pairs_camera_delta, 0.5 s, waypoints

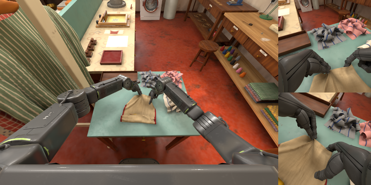R 75 56 768, -33 85 40, 4 -41 91, 57, tips 13 4 105, 20 75 105, 5 74 105, -8 34 55, -17 32 50. L 7 7 800, 49 74 46, -4 54 -84, 0, tips 12 -35 106, 21 -39 104, 4 -42 107, -9 -36 47, -18 -35 43. Base. Head 0 54. Camera 1498, 0 -58 -82

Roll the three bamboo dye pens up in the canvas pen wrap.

R: position x=+19 y=-1 z=-1 rotation rx=-1.0 ry=+2.0 rz=-5.1 grip=+1 thumb thumb_x=+0 thumb_y=+0 thumb_z=+0 index index_x=+0 index_y=+0 index_z=+0 middle middle_x=+0 middle_y=+0 middle_z=+0 ring ring_x=+0 ring_y=+0 ring_z=+0 little little_x=+0 little_y=+0 little_z=+0 | L: thumb thumb_x=+3 thumb_y=-18 thumb_z=-6 index index_x=-3 index_y=+6 index_z=-3 middle middle_x=+1 middle_y=+8 middle_z=-4 ring ring_x=+0 ring_y=+1 ring_z=+0 little little_x=+1 little_y=+1 little_z=+0 | base forward=+0 left=+0 turn_left=+0.0 | head pan=+0.1 tilt=+0.0
